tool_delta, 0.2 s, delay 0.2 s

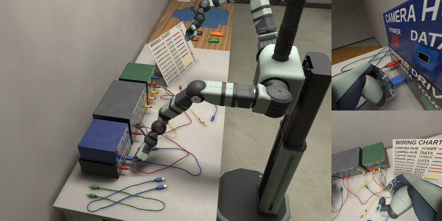R 130 711 1439, -8 53 -85, -56 68 48, 15, tips 14 20 91, 14 59 91, 5 36 62, -8 34 56. L -162 1035 859, -54 83 14, 16 -6 99, 0, tips 14 -29 91, 16 -43 92, 5 -38 53, -8 -37 47. Base. Camera 1867, -1 65 76, 100 1 0

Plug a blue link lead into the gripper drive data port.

R500500500500500500501t500500499i500500500m500500500r500500500 L510502505500500500500t504477485i505520482m500501501r500501500 B500500500
